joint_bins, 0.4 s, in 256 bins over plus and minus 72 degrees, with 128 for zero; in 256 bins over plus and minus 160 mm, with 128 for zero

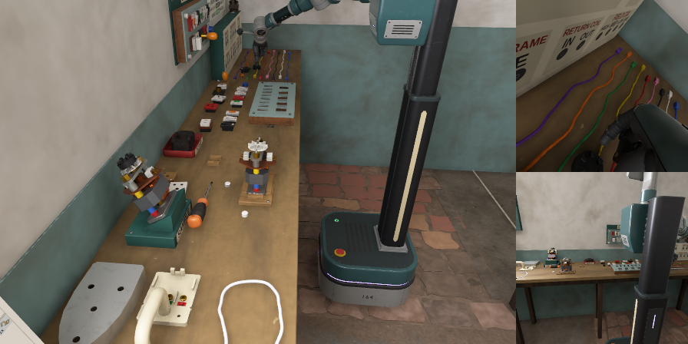R joints 77 54 -116 41 -109 50 -91, 561 -643 836, 0 0 -100, 16 -99 0, 34, tips 15 13 124, 15 80 126, 7 44 74, -10 40 66, -22 40 59. Torso joints 738. Base. Camera 337 1380 1375, 9 -86 -51, -99 -11 0

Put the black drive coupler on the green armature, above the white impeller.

123 125 129 122 130 125 127 66 128 132 128 128 125 128 127 128 128 127 128 128 129 127 128 128 128 128 128
